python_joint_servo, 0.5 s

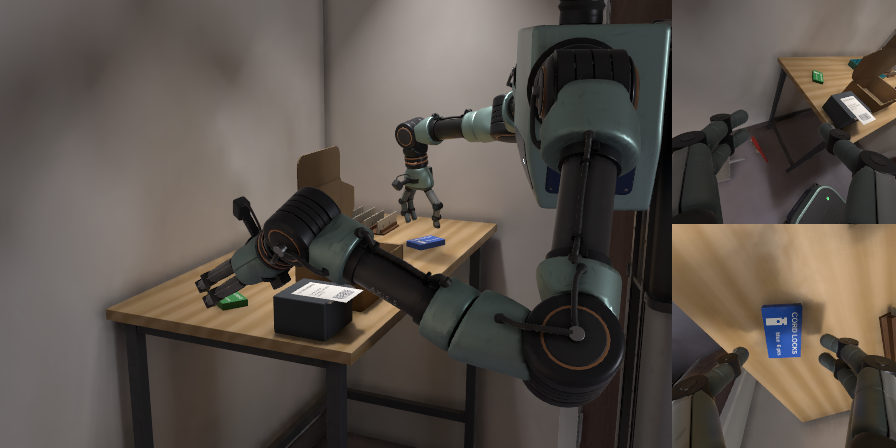R joints 5 70 51 61 -82 8, 317 -775 74, -12 -13 -98, 73 -68 0, 79, tips 0 -48 145, 12 47 146, -12 47 146. L joints 1 40 119 75 -61 70, 520 205 210, 55 -67 -51, -68 -70 19, 78, tips 0 48 146, 12 -47 147, -12 -47 147. Torso joints 723. Base. Camera 211 1189 537, 17 -96 -24, -99 -17 -1
right.servo_j([0.083, 1.214, 0.898, 1.061, -1.437, 0.140])
right.gripper.move(0.079)
right.move_thumb(0.000, -0.048, 0.145)
right.move_index(0.012, 0.047, 0.146)
right.move_middle(-0.012, 0.047, 0.146)
left.servo_j([0.009, 0.704, 2.085, 1.304, -1.056, 1.226])
left.gripper.move(0.078)
left.move_thumb(0.000, 0.048, 0.146)
left.move_index(0.012, -0.047, 0.147)
left.move_middle(-0.012, -0.047, 0.147)
torso.move(0.723)
base.move(0.000, 0.000, 0.000)

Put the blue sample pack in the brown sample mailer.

right.servo_j([0.181, 1.102, 0.750, 0.934, -1.370, 0.053])
right.gripper.move(0.062)
right.move_thumb(0.000, -0.040, 0.145)
right.move_index(0.012, 0.039, 0.146)
right.move_middle(-0.012, 0.038, 0.146)
left.servo_j([0.009, 0.705, 2.085, 1.304, -1.055, 1.226])
